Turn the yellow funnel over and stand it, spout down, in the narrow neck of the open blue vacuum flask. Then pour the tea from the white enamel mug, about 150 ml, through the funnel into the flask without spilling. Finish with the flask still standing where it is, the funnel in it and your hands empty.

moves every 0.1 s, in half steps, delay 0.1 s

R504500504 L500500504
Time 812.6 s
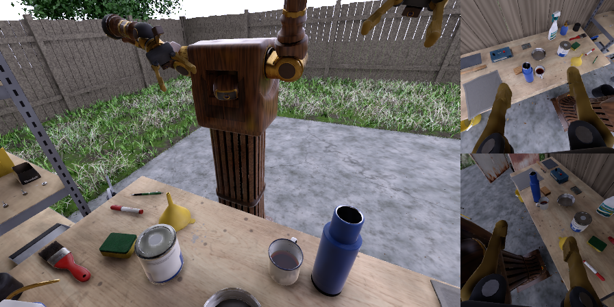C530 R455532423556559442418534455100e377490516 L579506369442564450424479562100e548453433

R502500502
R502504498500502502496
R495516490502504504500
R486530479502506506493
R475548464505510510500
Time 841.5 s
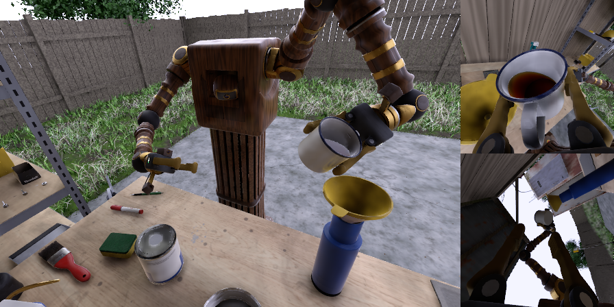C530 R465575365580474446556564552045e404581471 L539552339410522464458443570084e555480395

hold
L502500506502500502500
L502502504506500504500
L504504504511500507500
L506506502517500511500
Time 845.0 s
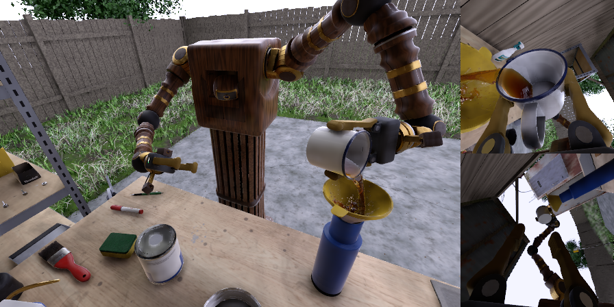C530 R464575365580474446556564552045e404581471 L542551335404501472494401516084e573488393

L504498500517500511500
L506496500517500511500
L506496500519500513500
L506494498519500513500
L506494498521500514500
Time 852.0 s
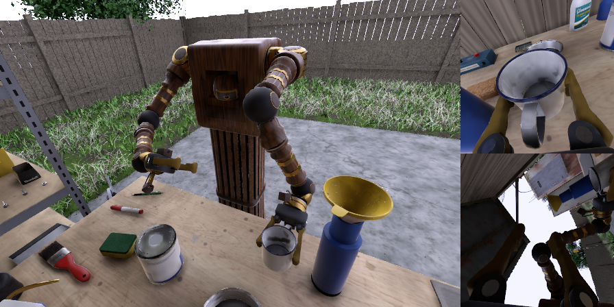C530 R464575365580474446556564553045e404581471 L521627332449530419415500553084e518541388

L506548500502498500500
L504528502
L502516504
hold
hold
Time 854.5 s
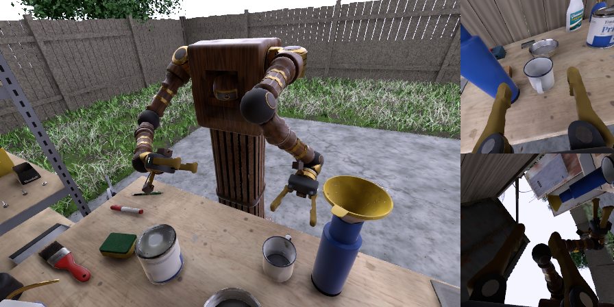C530 R465575365580474446556564553045e404581471 L535616354451531418414500551100e516542390

hold
hold
hold
hold
hold
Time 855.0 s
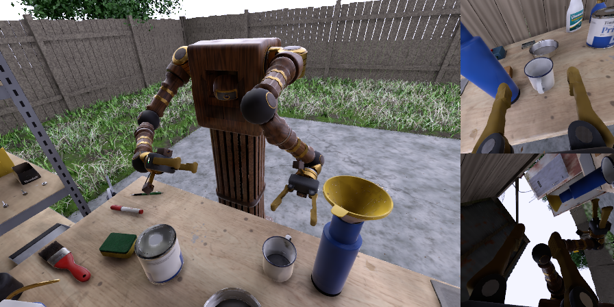C530 R465575365580474446556564553045e404581471 L535615354451530418414500552100e516542389

L502500502
hold
hold
hold
hold
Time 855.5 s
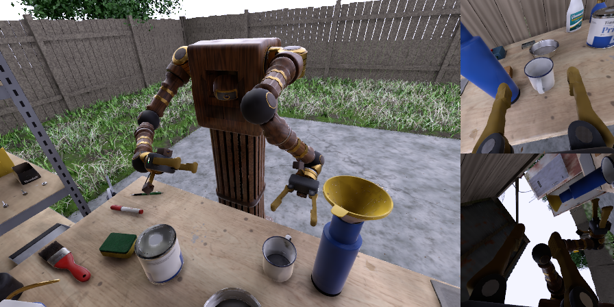C530 R464575365580474446556564553045e404581471 L535615354451530418414500551100e516542389

hold
hold
hold
hold
hold
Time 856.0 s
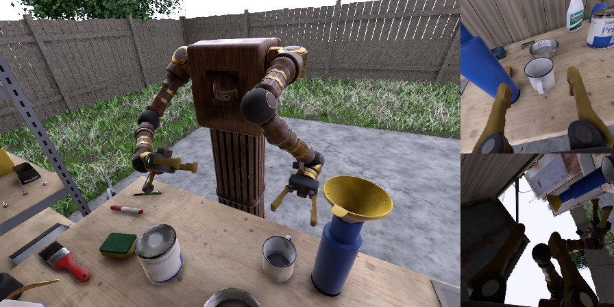C530 R465575365580474446556564553045e404581471 L535615354451530418414500551100e516542389

hold
hold
hold
hold
hold
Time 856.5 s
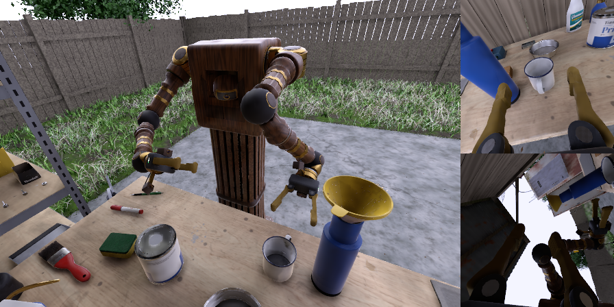C530 R465575365580474446556564553045e404581471 L535615354451530418414500551100e516542389

hold
hold
hold
hold
hold
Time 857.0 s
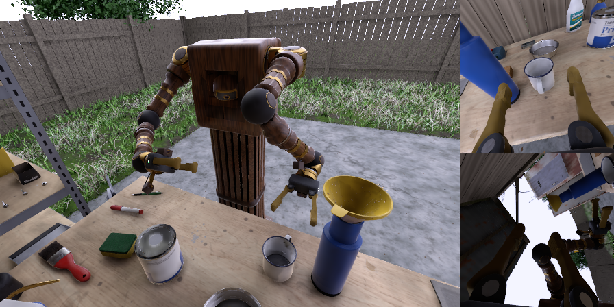C530 R465575365580474446556564553045e404581471 L535615354451530418414500551100e516542389

done
